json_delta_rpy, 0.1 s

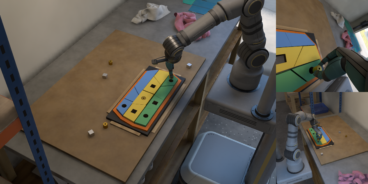R 338 203 923, -19 5 -98, 48 -86 -14, 7, tips 13 26 104, 13 53 105, 6 37 56. Base. Camera -33 1183 1798, 34 -64 -69, -88 -48 1

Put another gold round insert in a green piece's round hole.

{"arm": {"position": {"x": -0.2, "y": 0.4, "z": -2.2}, "rotation": {"roll": -0.1, "pitch": 0.2, "yaw": 0.0}, "grip": 0.00}}
